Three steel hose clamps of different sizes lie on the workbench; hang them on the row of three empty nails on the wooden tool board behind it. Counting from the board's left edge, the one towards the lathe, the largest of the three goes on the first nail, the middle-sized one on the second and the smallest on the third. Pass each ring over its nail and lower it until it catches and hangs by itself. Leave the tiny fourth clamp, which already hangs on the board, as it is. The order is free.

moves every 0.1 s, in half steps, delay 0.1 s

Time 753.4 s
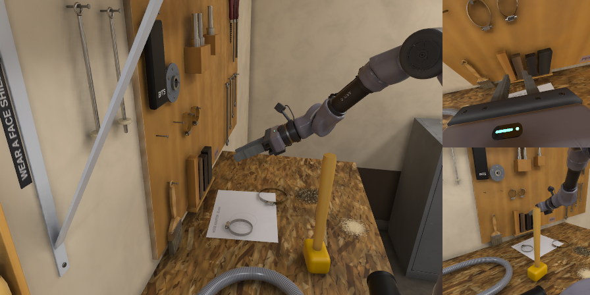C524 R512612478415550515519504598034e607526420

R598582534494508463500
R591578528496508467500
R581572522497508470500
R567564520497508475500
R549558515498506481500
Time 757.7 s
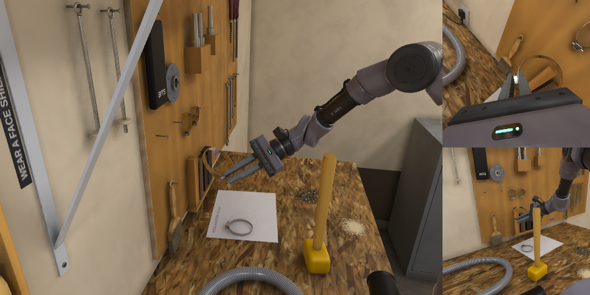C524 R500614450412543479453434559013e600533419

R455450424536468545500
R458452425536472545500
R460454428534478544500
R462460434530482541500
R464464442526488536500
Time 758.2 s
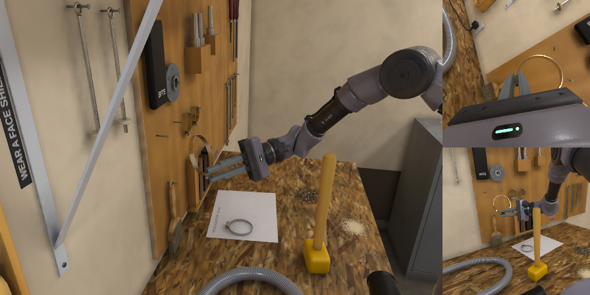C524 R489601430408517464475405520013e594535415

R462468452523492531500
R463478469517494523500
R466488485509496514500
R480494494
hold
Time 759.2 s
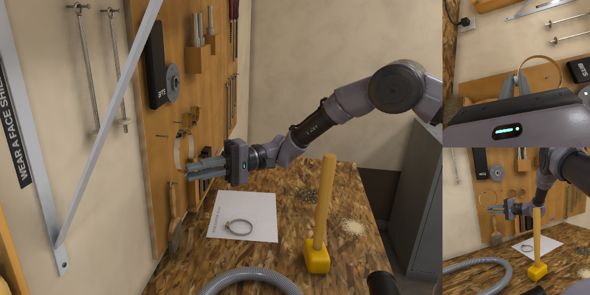C524 R476594419409501458499400501013e587543411

R457506511
R470508507
R481512507
R491516504
R496514502
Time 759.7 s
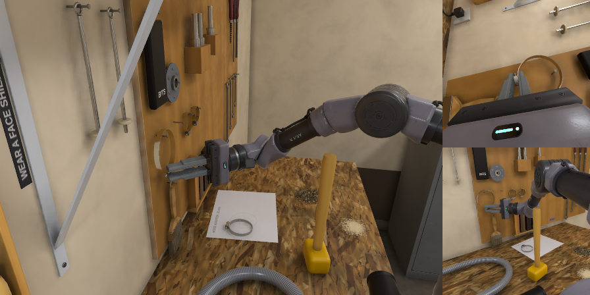C524 R465596422409501458498400501013e583554411

hold
hold
R500500500
hold
R500500500500500500516
hold
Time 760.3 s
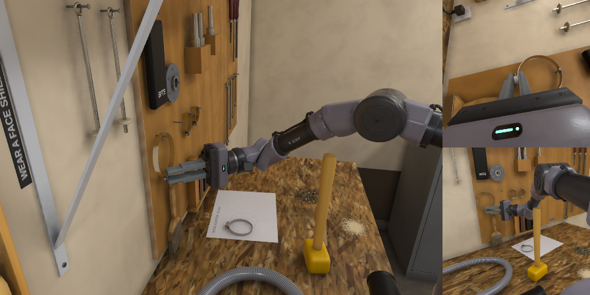C524 R465598422409501458499400501013e582556411

hold
hold
hold
hold
hold
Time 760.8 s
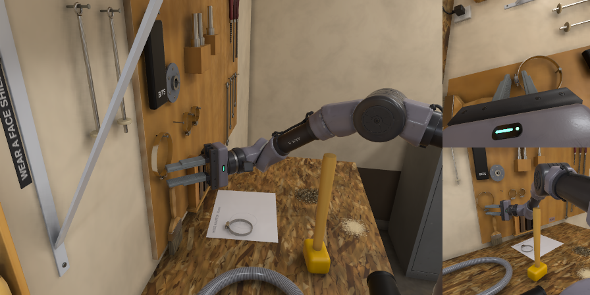C524 R465598422409501458499400501029e582556411

hold
hold
hold
hold
R515500495
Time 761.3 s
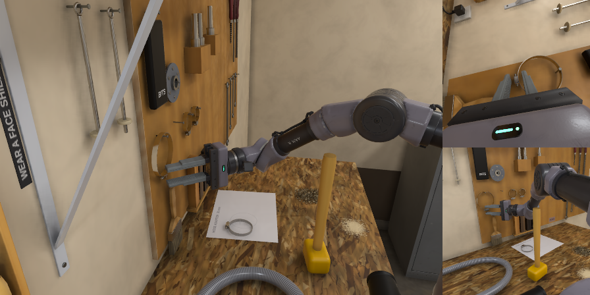C524 R465598422409501458499400501029e582556411

R534502493
R554504492503498496500
R565510496509496491500
R560526514529494486500
R550542532548488480525
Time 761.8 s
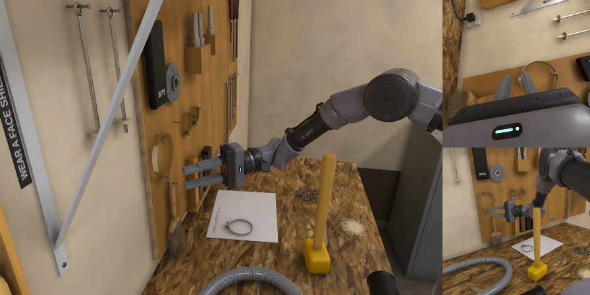C524 R477600422410507458495400495029e586545412

R536550545557486476500
R528552551561488476500
R526552552562488473500
R527552554562488471500
R532554558562490471500
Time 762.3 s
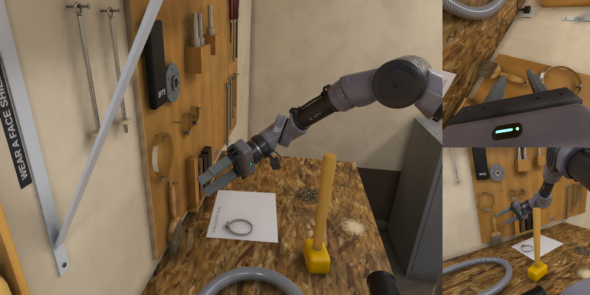C524 R486613434420547463479420443054e591539415

R534556559562492471500
R539556559559492470500
R544558557558490468500
R547560553554490470500
R546558547548490475500
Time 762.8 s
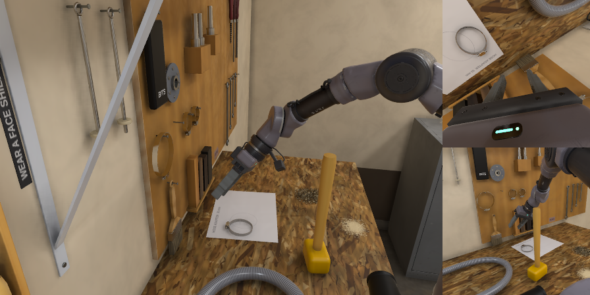C524 R496629450438578491473468409054e591536412

R540556539539490480500
R534556530531492481500
R520550519520496486500
R509540509512498492500
R504524505
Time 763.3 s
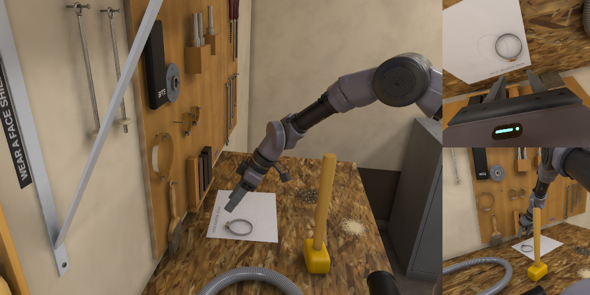C524 R504643459451586510478498402054e589538411

hold
hold
hold
R496516500
R492534502
R490544502
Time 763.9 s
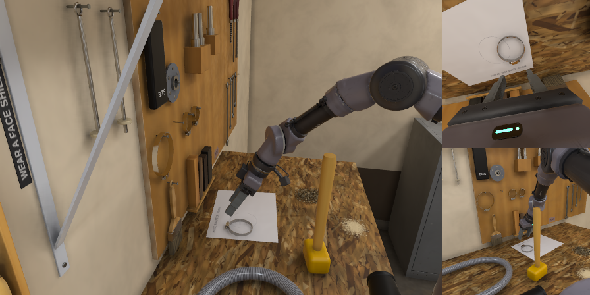C524 R504646459451587511478500402054e588540411

R488546503
R488544503
R488542503
R490532502
R494522501501502502460
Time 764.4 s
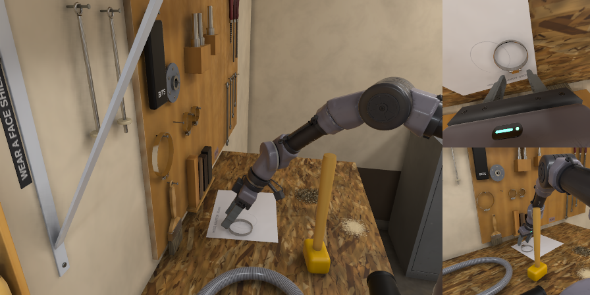C524 R501658460452587511478500402054e585551413

R498514501501502502460
R498506501500500500460
hold
R500500500500500500460
R500500500500500500467
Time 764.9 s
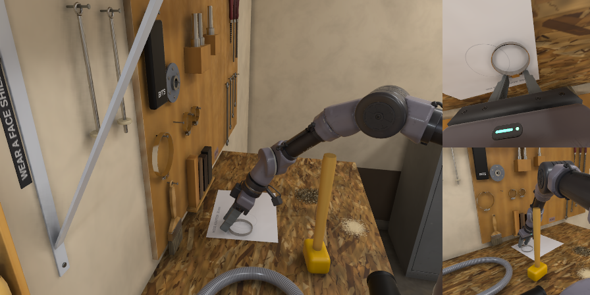C524 R500662460451587511477500403033e584555413

hold
hold
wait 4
R500478500
R500454500496504502500
R500444496487518506500
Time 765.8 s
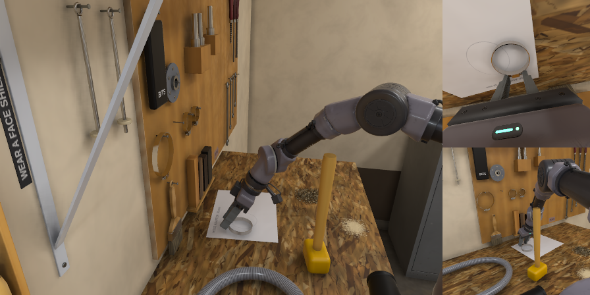C524 R500658460451587511477500403033e584553413

R498444492478532510500
R498452490470542512500
R497460488465548514500
R497466488461552516500
R495468489460552514500
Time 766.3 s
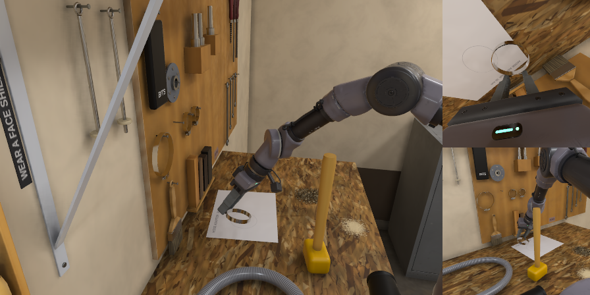C524 R500645458445583509446473421033e587542412

R495470489460552514500
R494472487460550514500
R495468489460550514500
R495468489458550515500
R495468489458550515500
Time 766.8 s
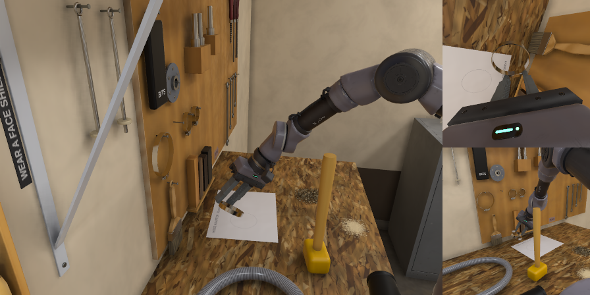C524 R499637455439579507423442472033e590536410

R495468489458550515500
R493464490458550515500
R493464490458548515500
R493462490458548515500
R493458490457548516500
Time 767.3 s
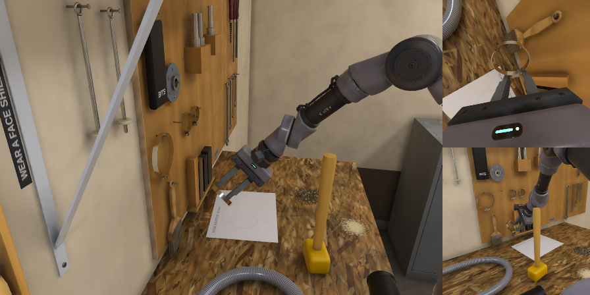C524 R497627452431572508434433533033e593529408

R493456490457548516500
R491454491455546517500
R489454492456546519500
R488450493456546519500
R485446492456544519500
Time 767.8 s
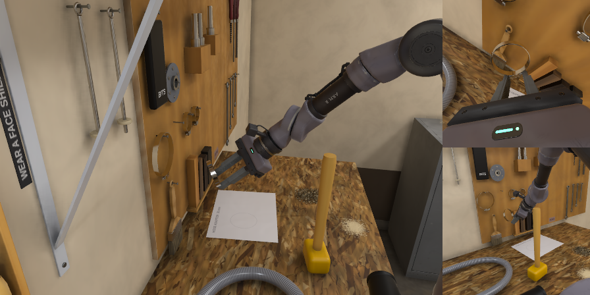C524 R495615449425565511470451582033e595521404

R485446492457542520500
R484448494459540521500
R480448496463536520500
R477452498467528520500
R473456499474522519500
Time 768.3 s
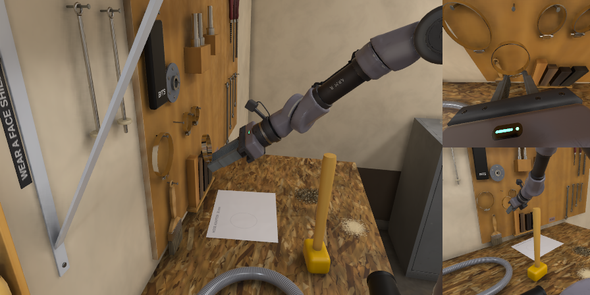C524 R490600447419556517511486598033e598515399

R470468503483516515500
R469480505489510510500
R480490505496504506500
hold
hold
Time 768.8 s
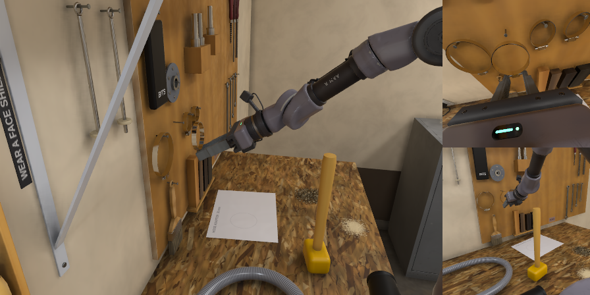C524 R484594448416550519522500598033e597516398

hold
R474484506497500499500
R448472511496502500500
R446482512
R455494512
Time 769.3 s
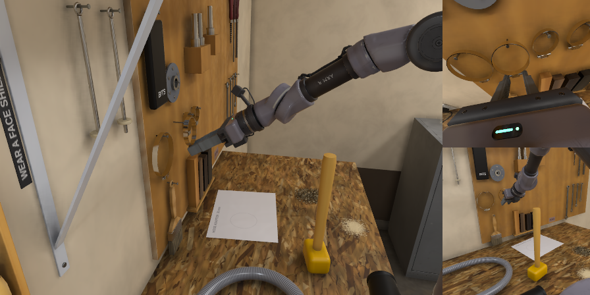C524 R477591449416551519523502597033e594518398

R469504510
R481510507
R490512502
R496512500
R500508500
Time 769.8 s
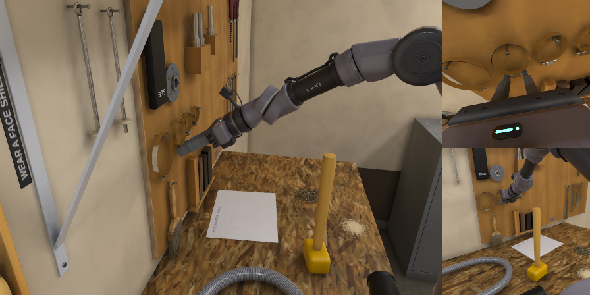C524 R471593451416550519523502597033e590524400

R500504500
hold
hold
R500500500500500500515
hold
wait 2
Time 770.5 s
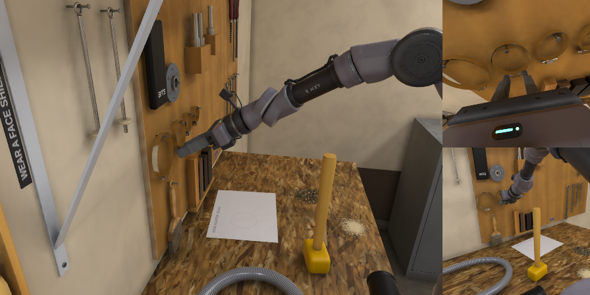C524 R471593451416550519523502597039e590525400

hold
hold
R506500499
R520500495
R538500491
